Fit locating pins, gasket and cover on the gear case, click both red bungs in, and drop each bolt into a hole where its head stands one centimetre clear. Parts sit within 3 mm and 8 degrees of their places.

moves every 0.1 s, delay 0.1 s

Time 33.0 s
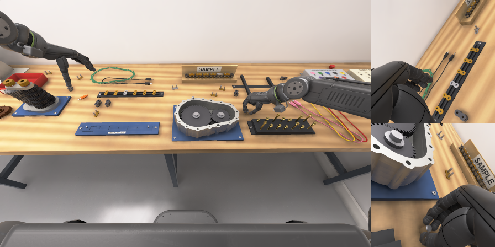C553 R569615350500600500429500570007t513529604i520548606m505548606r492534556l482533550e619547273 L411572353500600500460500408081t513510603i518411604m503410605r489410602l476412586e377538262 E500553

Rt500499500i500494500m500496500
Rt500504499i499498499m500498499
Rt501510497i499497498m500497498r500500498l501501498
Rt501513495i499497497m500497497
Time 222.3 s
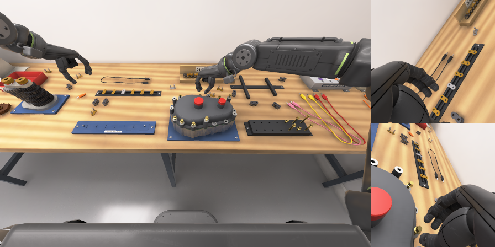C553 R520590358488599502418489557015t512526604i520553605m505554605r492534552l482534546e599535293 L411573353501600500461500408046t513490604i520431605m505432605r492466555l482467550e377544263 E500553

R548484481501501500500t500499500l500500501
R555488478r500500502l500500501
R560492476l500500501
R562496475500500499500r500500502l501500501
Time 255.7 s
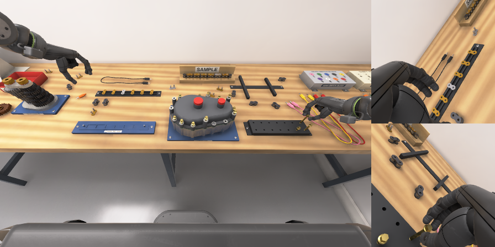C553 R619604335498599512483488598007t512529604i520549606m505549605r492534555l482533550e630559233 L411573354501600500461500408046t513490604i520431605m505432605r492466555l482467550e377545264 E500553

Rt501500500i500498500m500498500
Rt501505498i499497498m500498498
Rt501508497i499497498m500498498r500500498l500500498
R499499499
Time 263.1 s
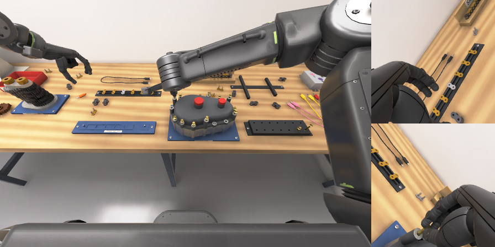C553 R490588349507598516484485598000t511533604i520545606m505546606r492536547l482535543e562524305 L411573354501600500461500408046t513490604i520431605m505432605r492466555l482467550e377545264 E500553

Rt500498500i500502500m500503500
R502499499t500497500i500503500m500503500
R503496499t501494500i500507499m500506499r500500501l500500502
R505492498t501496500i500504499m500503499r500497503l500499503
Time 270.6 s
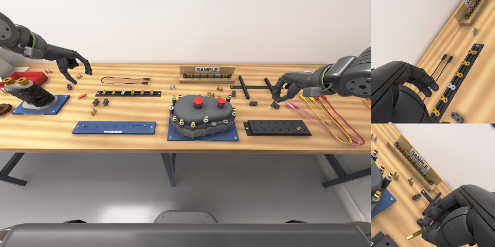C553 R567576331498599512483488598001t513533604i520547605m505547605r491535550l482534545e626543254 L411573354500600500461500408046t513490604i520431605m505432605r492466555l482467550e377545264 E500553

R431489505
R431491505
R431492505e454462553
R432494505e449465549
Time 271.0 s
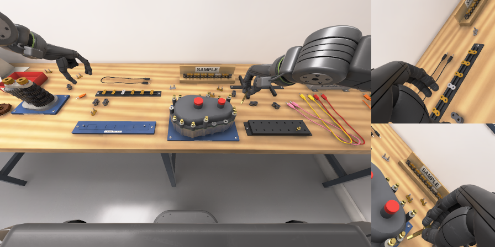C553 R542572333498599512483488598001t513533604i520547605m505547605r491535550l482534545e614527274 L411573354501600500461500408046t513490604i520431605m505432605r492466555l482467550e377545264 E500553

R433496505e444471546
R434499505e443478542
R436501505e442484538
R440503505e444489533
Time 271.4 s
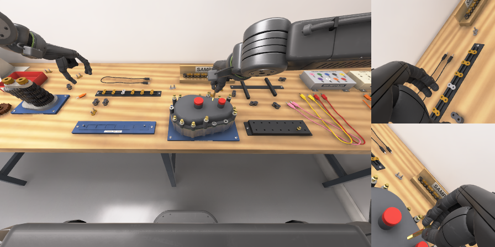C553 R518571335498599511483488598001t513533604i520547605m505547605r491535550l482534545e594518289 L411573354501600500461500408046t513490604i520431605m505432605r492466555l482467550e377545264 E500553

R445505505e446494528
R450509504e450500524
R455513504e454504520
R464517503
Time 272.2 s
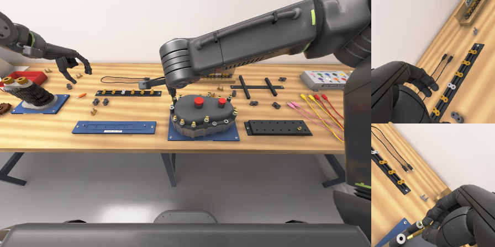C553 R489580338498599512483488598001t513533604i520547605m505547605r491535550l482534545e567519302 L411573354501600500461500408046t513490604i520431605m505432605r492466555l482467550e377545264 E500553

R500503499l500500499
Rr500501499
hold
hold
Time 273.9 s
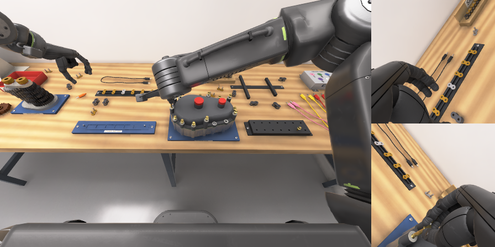C553 R487588338503599512482488598001t513533604i520547605m505547605r491535549l482534544e563522304 L411573354501600500461500408046t513490604i520431605m505432605r492466555l482467550e377545264 E500553

R501506499
R501506499
R501505499
hold
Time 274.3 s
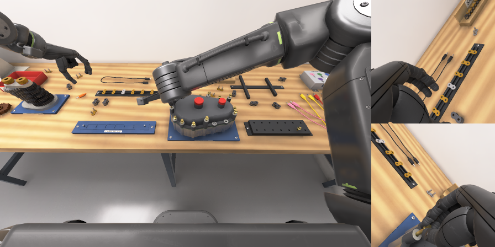C553 R487590338503599512482488598000t513535603i519546605m505546605r491536549l482534544e562522304 L411573354501600500461500408046t513490604i520431605m505432605r492466555l482467550e377545264 E500553

Rt501505499m500497499r500500499l500500499
hold
Rm500496498
R501499499t501506498i499496499
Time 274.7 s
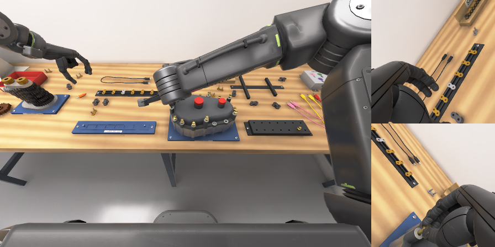C553 R487591338503599512482488598000t512535604i520547605m505547606r491536548l482534544e562523305 L411573354501600500461500408046t513490604i520431605m505432605r492466555l482467550e377545264 E500553

R501499499500499500500t501505498i499497499m500497498
R501499499500498500500t501499500i500500499m500501499r500499503l501499503
R501499499500497500500t500493501i500504500m500505500l500499503
Rt500491501i500505500m500506500r500499506l500499506
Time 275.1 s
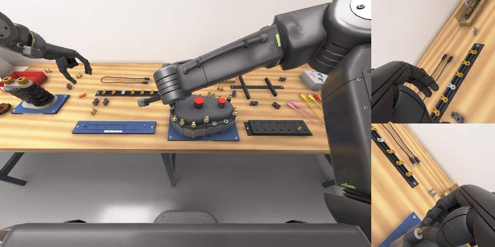C553 R487591338503599512480489597001t513534604i520548605m505548605r491535549l482534545e562523304 L411573354501600500461500408046t513490604i520431605m505432605r492466555l482467550e377545264 E500553

Rt500492500i500505500m500505500
Rt500496500i500503500r500499504
R501498499m500501500r500500502
R502494499500499501500r500500501
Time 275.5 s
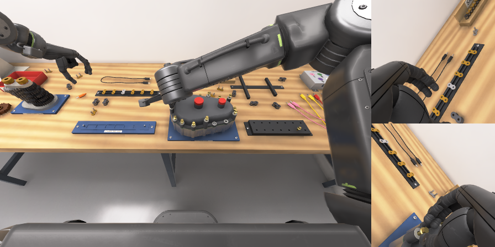C553 R487591338503599512479489597015t513525604i520553605m505553605r492534555l482533550e563523304 L411573354501600500461500408046t513490604i520431605m505432605r492466555l482467550e377545264 E500553

R508488498500498501500t500499500i500501500m500501500
R517483497500496501500
R529482496500494501500
R542485495500493501500e548495484
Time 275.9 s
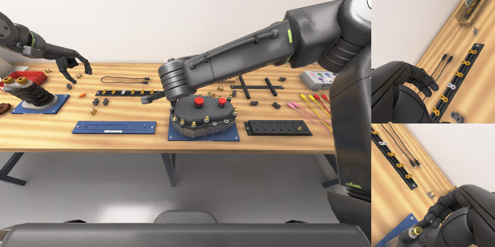C553 R491587338502599512476488596017t513525604i520554605m505554605r492534555l482533550e570521302 L411573354501600500461500408046t513490604i520431605m505432605r492466555l482467550e377545264 E500553

R554489494500493501500e558497477
R562493493499493501500
R567496492499494500500
R570498492499494500500
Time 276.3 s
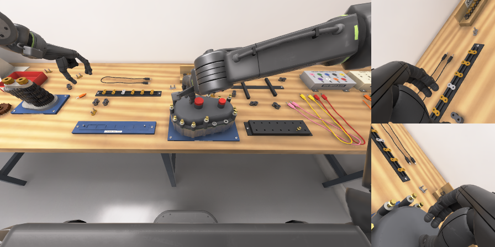C553 R509583336499599512468488594017t512524604i520554605m505554605r492534555l482533550e593522292 L411573354501600500461500408046t513490604i520431605m505432605r492466555l482467550e377545264 E500553

R572500491500494500500e565520451
R573502491500495500500e562525445
R573504491500495500500e556530440
R573505492499495500500e549537438
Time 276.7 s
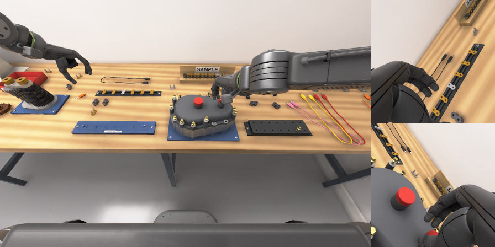C553 R534583334498599512461488591017t512524604i520554605m505554605r492534555l482533550e615530273 L411573354501600500461500408046t513490604i520431605m505432605r492466555l482467550e377545264 E500553

R573507492499495500500e541544437
R573508492499495500500e532549439
R573510492499495500500e523547442
R573511492500495500500
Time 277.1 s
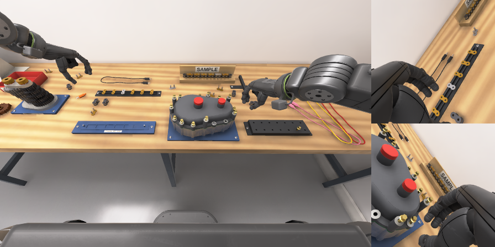C553 R560585331496599512456488589017t512524604i520554605m505554605r492534555l482533550e628547251 L411573354501600500461500408046t513490604i520431605m505432605r492466555l482467550e377545264 E500553

R570513492500495500500
R567515492500495500500
R563516493499495500500
R559518493499494500500e499519476
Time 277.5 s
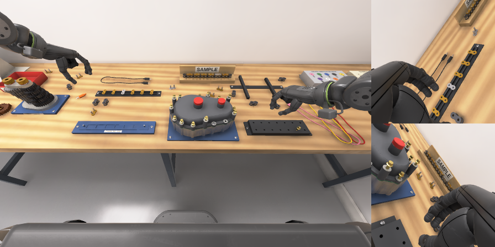C553 R584590329495599511450488586017t512524604i520554605m505554605r492534555l482533550e630557236 L411573354501600500461500408046t513490604i520431605m505432605r492466555l482467550e377545264 E500553

R554520494500494500500
R548523495500494500500
R540525495500494499500
R531527496500495499500
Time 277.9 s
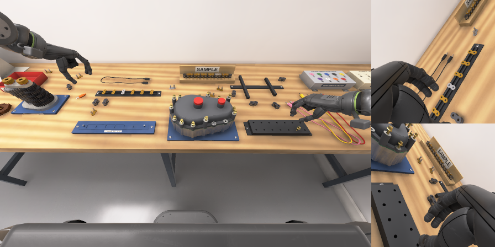C553 R603598327493599510444488582017t512524604i520554605m505554605r492534555l482533550e629562231 L411573354501600500461500408046t513490604i520431605m505432605r492466555l482467550e377545264 E500553

R522524497500495499500
R514520497
R507512498500498500500e501494503
R503506499500499500500
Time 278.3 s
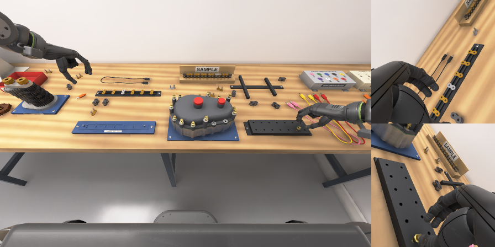C553 R611606326493599510440488579017t512524604i520554605m505554605r492534555l482533550e629561231 L411573354501600500461500408046t513490604i520431605m505432605r492466555l482467550e377545264 E500553

hold
hold
R499499499
hold
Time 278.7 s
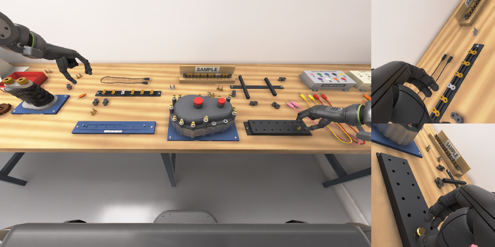C553 R611607326493599509439488579017t513524604i520554605m505554605r492534555l482533550e629560231 L411573354501600500461500408046t513490604i520431605m505432605r492466555l482467550e377545264 E500553

R499500499
R499502499
R499505499
R499507499
R499508499
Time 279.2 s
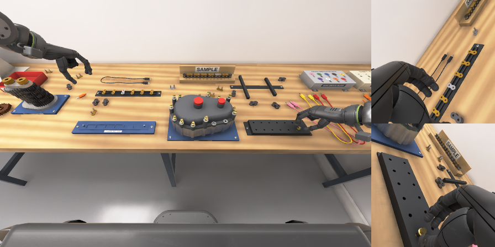C553 R611609326493599509439488579017t512524604i520554605m505554605r492534555l482533550e629560231 L411573354501600500461500408046t513490604i520431605m505432605r492466555l482467550e377545264 E500553

R499507498
hold
R499502499
hold
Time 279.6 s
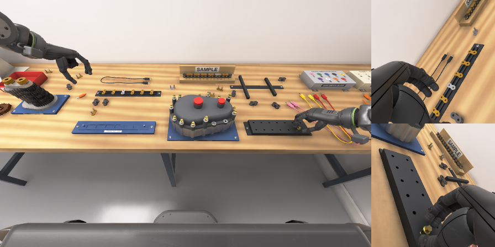C553 R611611326493599509439488579017t513524604i520554605m505554605r492534555l482533550e629560231 L411573354501600500461500408046t513490604i520431605m505432605r492466555l482467550e377545264 E500553

hold
R500499499t500505500i500496500m500495500
hold
Rt500505500i500496500m500495500
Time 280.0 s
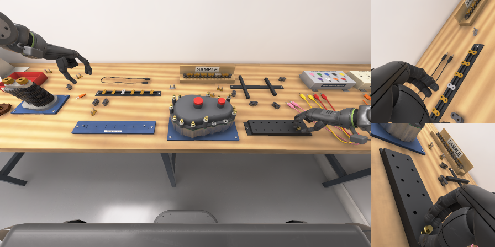C553 R611611326493599509439488579011t513528604i520551605m505551605r492534555l482533550e629560232 L411573354501600500461500408046t513490604i520431605m505432605r492466555l482467550e377545264 E500553

Rt500504500i500495500m500495500
Rt500504500m500495500
Rt500499500i500495500m500499500
Rt500499500i500496500
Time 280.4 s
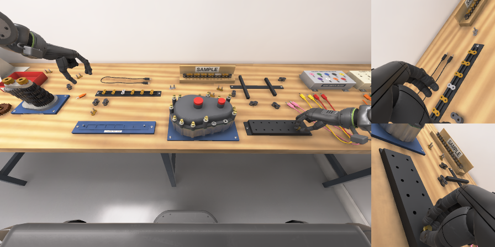C553 R611611326493599510439488579005t513530605i520547606m505547606r492534555l482533550e629560232 L411573354501600500461500408046t513490604i520431605m505432605r492466555l482467550e377545264 E500553

Rt500506498i499498499m500497498
Rt501510497i499498498m500495498r500500498l501500498
hold
R500498499t501507498i499497499m499495498r500500497
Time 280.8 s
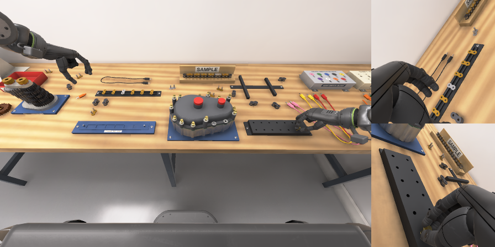C553 R611611326493599510439488579001t513532604i520546605m506546605r492534554l482533549e629560232 L411573354501600500461500408046t513490604i520431605m505432605r492466555l482467550e377545264 E500553

R499495499l500500498
R498487499500498500500t500506498i499496499r500500498
R495477499500495499500r500500498l500500498
R488470499501490499500r500500498l500500498
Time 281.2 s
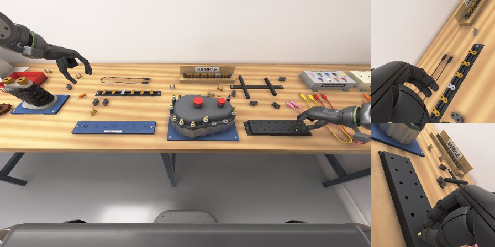C553 R610607326493599509437488577001t513532604i519545605m505546605r492534551l482533547e629560231 L411573354501600500461500408046t513490604i520431605m505432605r492466555l482467550e377545264 E500553

R479467499502484499500i500497499r500500498
R467468499502481499500r500500498l501501498
R456470499502479499500
R446474499502479499500t500508498m500495498r500501498
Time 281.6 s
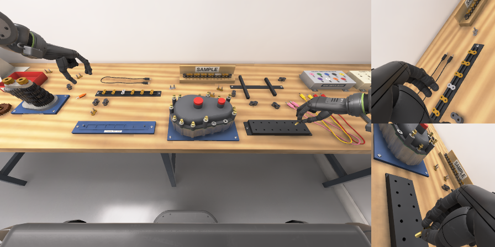C553 R600596326492599510423488562000t513532604i520545605m505546605r492534549l482534544e630557235 L411573354501600500461500408046t513490604i520431605m505432605r492466555l482467550e377545264 E500553

R439478499502479499500t500509497i499497498m500494497l500501499
R435482499502479499500i499496498
R432486499502480500500t500510497m500493497r500501499l499501499
R431489499502480500500
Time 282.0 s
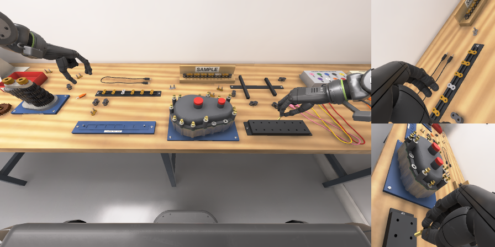C553 R578589326492599510409488540000t512533604i520544604m505546605r492535548l482535543e629552245 L411573354501600500461500408046t513490604i520431605m505432605r492466555l482467550e377545264 E500553

R431493499503480500500e490478541
R433496499503480500500e486475544
R437500499503480501500
R443504499503479501500
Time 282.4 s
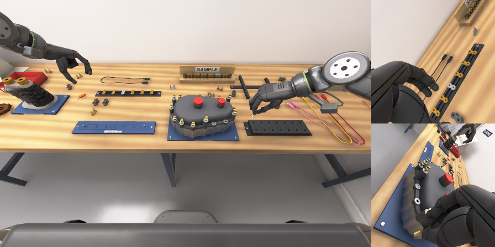C553 R554587326490599511402488516000t512533604i520544604m505546606r492535547l481535543e625544260 L411573354500600500461500408046t513490604i520431605m505432605r492466555l482467550e377545264 E500553

R451509499503477501500
R462510499503479501500
R475510499502483502500
R487507499502489502500
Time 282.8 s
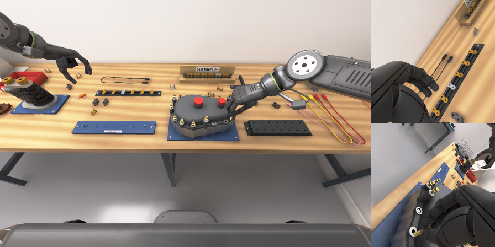C553 R539591326487599511401488490000t512533604i520544604m505546606r492535547l481535543e619542273 L411573354501600500461500408046t513490604i520431605m505432605r492466555l482467550e377545264 E500553

R495504499501494501500
Rt500506498i499498500m499493497r499501500
hold
Rl501500500
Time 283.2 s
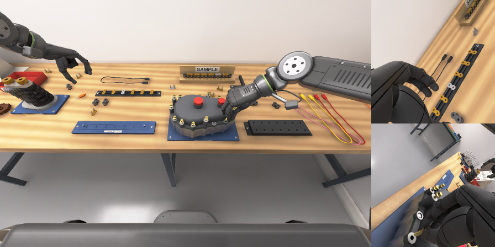C553 R538592326485598511402487485000t512533604i520545605m505546606r491536547l481535543e618542275 L411573354501600500461500408046t513490604i520431605m505432605r492466555l482467550e377545264 E500553

Rm500493496
R501500498502500500500
R502502498504500501500
R502504497505500501500
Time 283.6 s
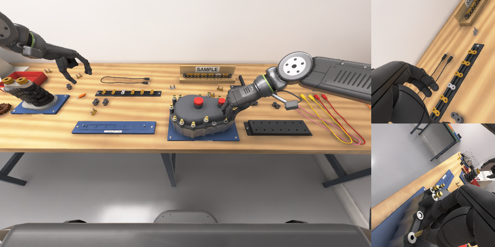C553 R538592326485598513402487485000t512533604i520545605m505546606r491536547l482535543e618543274 L411573354501600500461500408046t513490604i520431605m505432605r492466555l482467550e377545264 E500553

R502506498
R501507498
R501507499e499498501
R501506499e499497501
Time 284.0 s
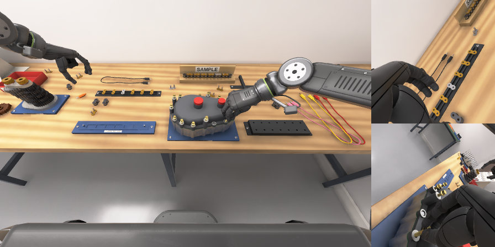C553 R538595326484598515402487484000t512533604i520545605m505546606r491536547l482535543e619543273 L411573354501600500461500408046t513490604i520431605m505432605r492466555l482467550e377545264 E500553

R501504499e499500502
R500502499
hold
hold
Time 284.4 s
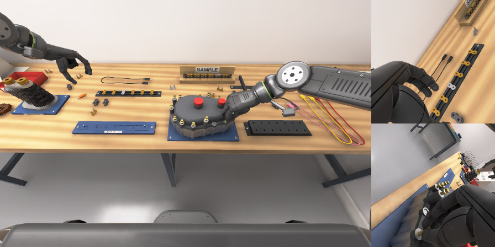C553 R538596326484598515402487484000t512533604i519545605m505546606r491536547l482535543e619544273 L411573354501600500461500408046t513490604i520431605m505432605r492466555l482467550e377545264 E500553

hold
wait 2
R500500499
hold
hold
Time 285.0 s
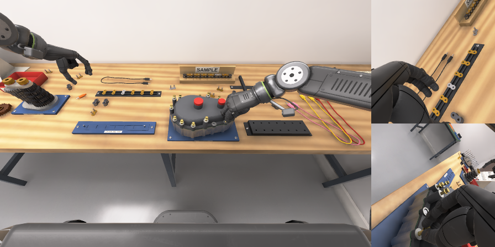C553 R538596326484598515402487484000t512533604i519545605m505546606r491536547l482535543e619544273 L411573354501600500461500408046t513490604i520431605m505432605r492466555l482467550e377545264 E500553

Rt500504499i500499500m500496499 Lt500502500i500498500m500497500
Rt499500500i500499500m500499500
Rt500499500i500501500m500501500
Rt500498500i500502500m500502500
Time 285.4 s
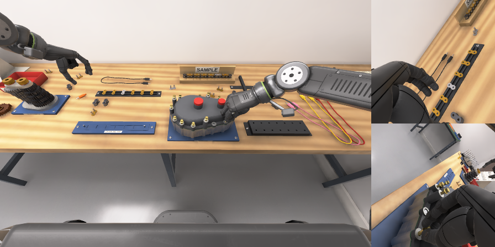C553 R538596326484598515402487484001t512532605i520545605m505546606r491536547l482535543e619544274 L411573354501600500461500408049t513492604i520430605m505429605r492466555l482467550e377545264 E500553

Rt500498500i500503500m500503500
Rt500497500i500503500m500503500
Rt500496500i500506500m500505499r500500501l500498502
Rt501497500r501497503l500499502
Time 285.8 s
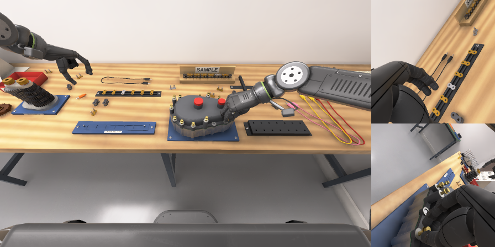C553 R538596326484598515402487484007t512529605i520548605m505549606r491536547l482535543e619544274 L411573354501600500461500408050t513492604i520430605m505429605r492466555l482467550e377545264 E500553

Ri500503500r500498505l500498505
Rr500499503l500500503
R500497499r500500502l500500502 Lt500503500i500497500m500498500
R500492499r500500502l500500501
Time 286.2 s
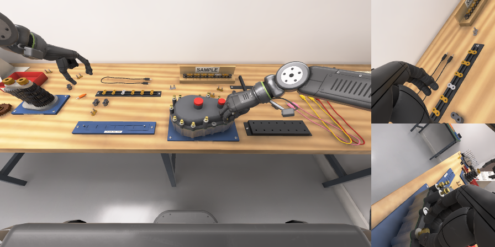C553 R538596326484598515402487484013t513527605i520552605m505553605r491534552l481534547e619544274 L411573354501600500461500408050t513492604i520430605m505429605r492466555l482467550e377545264 E500553

R501483499500502500500t500495500i500505500m500505500l500500501 Lt500505500i500495500m500496500
R502473500500505499500t500489500i500511500m500510500r500500502l500500501 Lm500496500
R507465502499511499500t500495500i500505500m500504500r500500502l501500501 Lt500504500i500496500m500496500
R515462507497519498500t500493500i500506500m500506500e505485485 Lt500504500i500496500m500496500
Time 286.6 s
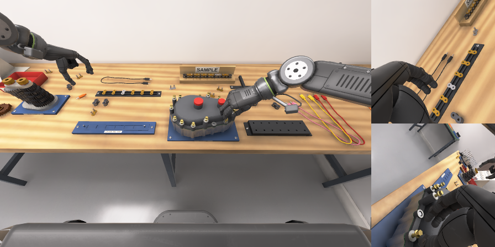C553 R538590326486598516402487488027t513520605i520559605m505559605r491534554l481534548e619541271 L411573354501600500461500408060t513497604i520424605m505424605r492466555l482467550e377545264 E500553

R526465512496526498500t500497500i500502500m500502500e506485481 Lt500504500i500496500m500496500
R538469519495531497500t500492500i500508500m500508500l500500501 Lt500505500i500496500m500496500
R548475524495533498500t500488500i500512500m500511500 Lt500504500i500496500m500496500
R555480528495533498500t500484500i500516500m500516500 Lt500504500i500496500m500496500
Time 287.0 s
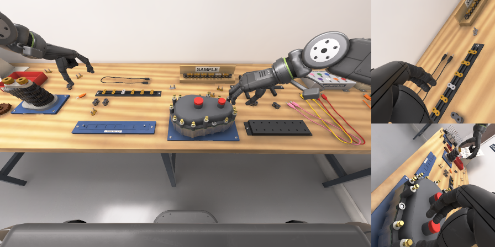C553 R549577331493599514403490520039t512514605i520565605m505565605r492534555l482533549e622537265 L411573354501600500461500408070t513502604i520419605m505419605r492466555l482467550e377545264 E500553

R559485530495532498500t500483500i500517500m500517500l500499501 Lt500504500i499496500m500496500
R562490531495532498500t500483498i500516499m500517500 Lt500504500i499496500m500495500
R561494531495532499500e501497495 Lt500504499i500497499m500496500
R559497530495533500500 Lt500504499i500497499m500496500
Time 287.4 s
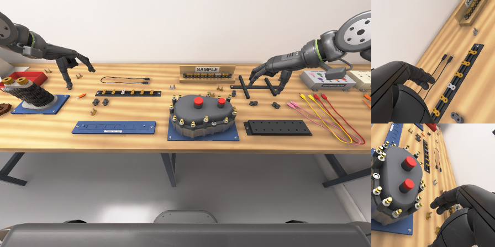C553 R569572342499600509418494557081t512493604i520587605m505586606r492534555l482533550e623538261 L411573354501600500461500408081t512508604i520413605m505414605r492466555l482467550e377545264 E500553

R552499526495533500500 Lm500497500
R543501521495533500500
R531502515496529500500
R519502509497522500500
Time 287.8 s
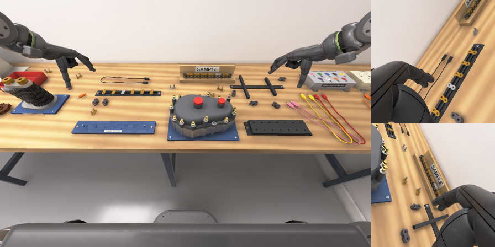C553 R587572351500600502447498585081t512489603i520589604m505589605r492534555l482533550e623536261 L411572354501600500461500408081t512511603i520412605m505411605r492466555l482467550e377545264 E500553

R510502505498514500500
hold
hold
hold
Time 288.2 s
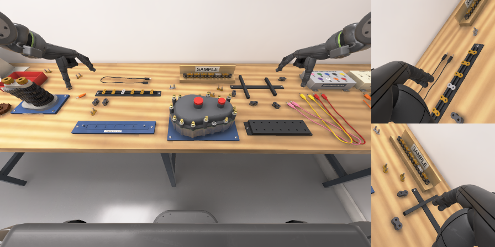C553 R591573353500600499462500592081t512489603i520589604m505589605r492534555l482533550e623536261 L411572354501600500461500408081t512511603i520411605m505410605r492466555l482467550e377545264 E500553

hold
hold
hold
hold
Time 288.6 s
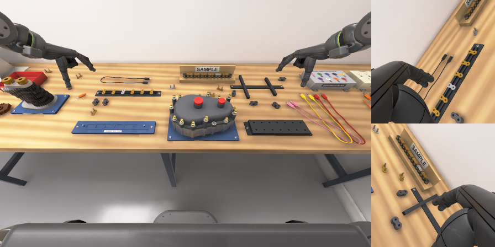C553 R591573353500600500462500592081t512489603i520589604m505589605r492534555l482533550e623536261 L411572354501600500461500408081t512511603i520411605m505410605r492466555l482467550e377545264 E500553

hold
hold
hold
hold
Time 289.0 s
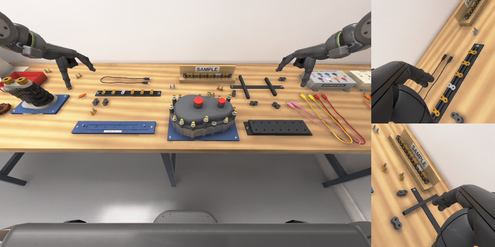C553 R591573353500600500462500592081t512489603i520589604m505589605r492534555l482533550e623536261 L411572354501600500461500408081t512511603i520411605m505410605r492466555l482467550e377545264 E500553

done
